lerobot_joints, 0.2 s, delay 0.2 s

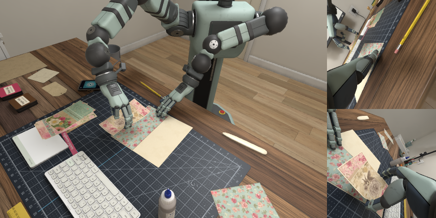R joints 139 31 -25 74 -39 -33 -52, 570 -432 76, 11 -8 -99, 78 63 3, 72, tips 13 -2 104, 20 82 105, 5 82 105, -8 34 55. L joints 113 -19 68 77 39 -1 -46, 438 -236 -6, 4 4 -100, -51 86 1, 24, tips 46 -88 62, 22 -121 82, 4 -128 86, -15 -122 81. Torso joints 522. Camera 1048 -322 536, -75 4 -66, 4 100 2
{"right_j1.pos": 139.4, "right_j2.pos": 30.8, "right_j3.pos": -24.7, "right_j4.pos": 73.8, "right_j5.pos": -39.1, "right_j6.pos": -33.4, "right_j7.pos": -51.9, "right_grip.pos": 89, "right_thumb_x.pos": 12.8, "right_thumb_y.pos": -2.3, "right_thumb_z.pos": 104.3, "right_index_x.pos": 20.0, "right_index_y.pos": 81.5, "right_index_z.pos": 104.8, "right_middle_x.pos": 5.1, "right_middle_y.pos": 82.1, "right_middle_z.pos": 105.3, "right_ring_x.pos": -8.3, "right_ring_y.pos": 34.2, "right_ring_z.pos": 54.8, "left_j1.pos": 113.0, "left_j2.pos": -18.8, "left_j3.pos": 67.9, "left_j4.pos": 77.4, "left_j5.pos": 39.4, "left_j6.pos": -0.6, "left_j7.pos": -46.3, "left_grip.pos": 30, "left_thumb_x.pos": 46.4, "left_thumb_y.pos": -87.7, "left_thumb_z.pos": 62.1, "left_index_x.pos": 22.5, "left_index_y.pos": -120.5, "left_index_z.pos": 81.6, "left_middle_x.pos": 3.6, "left_middle_y.pos": -128.3, "left_middle_z.pos": 86.4, "left_ring_x.pos": -14.6, "left_ring_y.pos": -121.8, "left_ring_z.pos": 81.5, "t1.pos": 521.6}

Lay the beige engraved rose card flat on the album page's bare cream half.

{"right_j1.pos": 136.2, "right_j2.pos": 21.1, "right_j3.pos": -18.4, "right_j4.pos": 78.9, "right_j5.pos": -37.1, "right_j6.pos": -27.0, "right_j7.pos": -50.3, "right_grip.pos": 84, "right_thumb_x.pos": 12.8, "right_thumb_y.pos": 1.0, "right_thumb_z.pos": 104.7, "right_index_x.pos": 20.0, "right_index_y.pos": 80.8, "right_index_z.pos": 104.9, "right_middle_x.pos": 5.0, "right_middle_y.pos": 79.7, "right_middle_z.pos": 105.4, "right_ring_x.pos": -8.3, "right_ring_y.pos": 34.2, "right_ring_z.pos": 54.4, "left_j1.pos": 113.0, "left_j2.pos": -19.1, "left_j3.pos": 67.8, "left_j4.pos": 76.9, "left_j5.pos": 39.7, "left_j6.pos": -1.2, "left_j7.pos": -46.4, "left_grip.pos": 29, "left_thumb_x.pos": 46.4, "left_thumb_y.pos": -87.7, "left_thumb_z.pos": 62.1, "left_index_x.pos": 22.5, "left_index_y.pos": -119.7, "left_index_z.pos": 82.0, "left_middle_x.pos": 3.6, "left_middle_y.pos": -126.6, "left_middle_z.pos": 88.2, "left_ring_x.pos": -14.4, "left_ring_y.pos": -121.1, "left_ring_z.pos": 82.1, "t1.pos": 521.5}
